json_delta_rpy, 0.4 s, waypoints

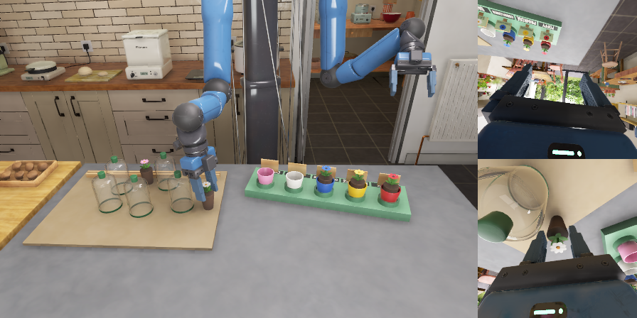R 484 -372 957, 13 11 -99, -64 77 0, 45. L 462 283 1161, 64 -37 -67, 50 87 0, 94. Base. Camera 1232 -470 1487, -84 22 -50, 27 96 -4

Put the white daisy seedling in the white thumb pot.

{"right": {"position": {"x": -0.1, "y": 0.1, "z": -3.0}, "rotation": {"roll": 0.1, "pitch": 0.0, "yaw": 0.0}, "grip": 0.42}, "left": {"position": {"x": 0.0, "y": 0.1, "z": -0.1}}, "base": {"forward": -0.1, "left": -0.1, "turn_left": 0.0}}
